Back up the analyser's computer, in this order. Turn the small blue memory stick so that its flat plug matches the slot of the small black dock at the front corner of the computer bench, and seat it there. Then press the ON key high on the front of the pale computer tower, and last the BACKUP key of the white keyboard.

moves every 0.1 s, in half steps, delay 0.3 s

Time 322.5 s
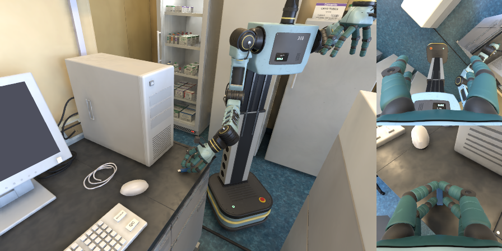C530 R505644413425564485481500598000t519492630i519506630m481515631r481488631e566596494 L635525429500600501404500472112t519566631i519434631m481434631r481566631e692483478

hold
Ri500497499
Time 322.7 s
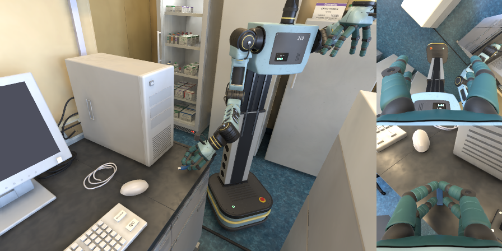C530 R505640413425564485481500598000t519492630i519506630m481515632r481488631e566596495 L635525429500600501404500472112t519566631i519434631m481434631r481566631e692483478

hold
hold
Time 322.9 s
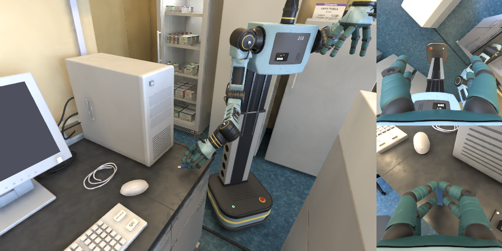C530 R505639413425564485481500598000t519492630i519506630m481515632r481488631e566596495 L635525429500600501404500472112t519566631i519434631m481434631r481566631e692483478

R504488508506492500500
R504478514511482499500
R506468524523468498500
